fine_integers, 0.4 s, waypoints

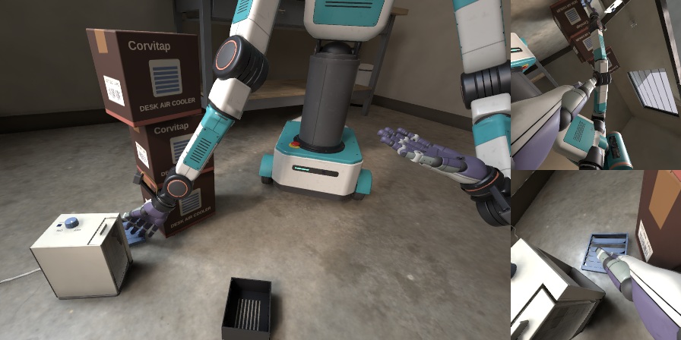R 543 -465 80, 78 -24 -57, -58 -61 -54, 26, tips 56 104 74, 27 140 93, 4 150 97, -18 141 93, -40 121 80. L 420 187 456, 4 -35 93, 33 89 32, 27, tips 56 -104 74, 27 -141 92, 5 -150 97, -17 -142 92, -40 -121 80. Camera 919 -44 575, -85 -19 -49, -24 97 5
54270,-46451,7953,-22959,12758,-13396,2613,5569,10392,7426,2687,13993,9253,439,15018,9663,-1770,14146,9273,-3994,12104,8019,41982,18672,45620,3493,1046,-3294,2660,5573,-10356,7437,2689,-14064,9164,487,-14968,9717,-1720,-14166,9233,-4003,-12103,8018

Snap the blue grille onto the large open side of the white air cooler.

54285,-46633,8109,-22967,12770,-13384,2673,5568,10398,7417,2694,13994,9249,440,15015,9667,-1800,14180,9253,-3989,12099,8004,41979,18666,45626,3501,1091,-3253,2675,5523,-10438,7456,2681,-14061,9168,471,-14904,9781,-1711,-14161,9239,-4001,-12049,7990
